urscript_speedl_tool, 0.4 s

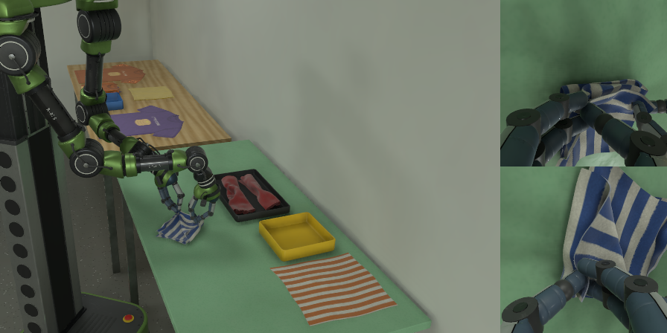R -156 969 1620, -30 95 6, -95 -30 -2, 0, tips 0 -5 146, 12 3 148, -12 7 147. L -237 963 1681, 36 90 -27, 82 -44 -37, 0, tips 0 5 146, 12 -5 148, -12 0 146. Base. Camera 1014, 1 43 90, 100 -3 0

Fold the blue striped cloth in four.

speedl(in_tool([0.013, 0.041, -0.033, 0.32, -0.11, 0.03]), a=5) # right
rq_move(255) # right
set_thumb([0.000, 0.000, 0.000]) # right
set_index([0.000, 0.000, 0.000]) # right
set_middle([0.000, 0.000, 0.000]) # right
speedl(in_tool([0.000, 0.000, 0.000, 0.00, -0.01, -0.01]), a=5) # left
rq_move(255) # left
set_thumb([0.000, 0.000, 0.000]) # left
set_index([0.000, 0.000, 0.000]) # left
set_middle([0.000, 0.000, 0.000]) # left
set_base([0.000, 0.000, 0.000])
